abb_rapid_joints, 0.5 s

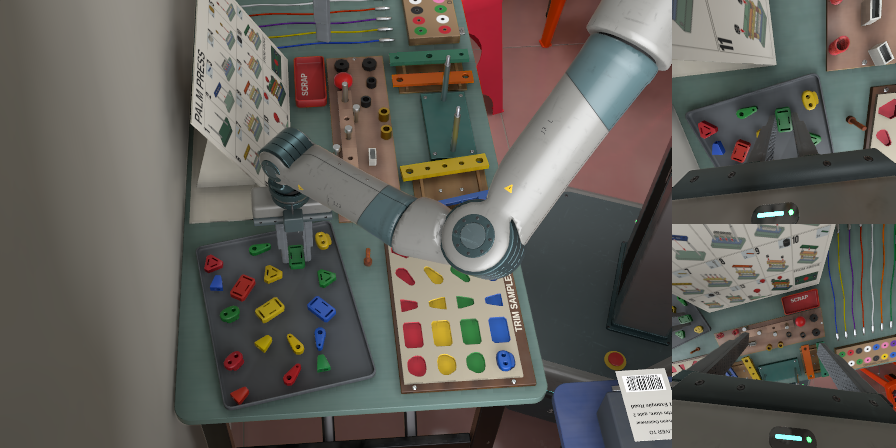R joints 90 4 -100 84 -89 80 -100, 596 85 977, 0 0 -100, 0 -100 0, 128. L joints 25 49 -35 88 53 -86 -45, 548 459 742, 0 0 -100, -91 -41 0, 27. Torso joints 784. Camera 170 1288 2029, 21 -57 -80, -95 -32 -2
T_ROB_R: MoveAbsJ [90.1,4.0,-99.8,83.6,-88.9,80.3,-100.4], vmax, fine, tool0;
T_ROB_R: g_MoveTo 128.0;
T_ROB_L: MoveAbsJ [25.2,48.8,-34.7,87.9,53.4,-86.2,-45.3], vmax, fine, tool0;
T_ROB_L: g_MoveTo 27.4;
Set_torso [784.1];

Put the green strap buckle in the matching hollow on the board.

T_ROB_R: MoveAbsJ [90.1,4.0,-99.8,83.7,-88.9,80.3,-100.4], vmax, fine, tool0;
T_ROB_L: MoveAbsJ [22.8,54.1,-32.2,97.4,56.9,-89.6,-41.2], vmax, fine, tool0;
T_ROB_L: g_MoveTo 23.1;
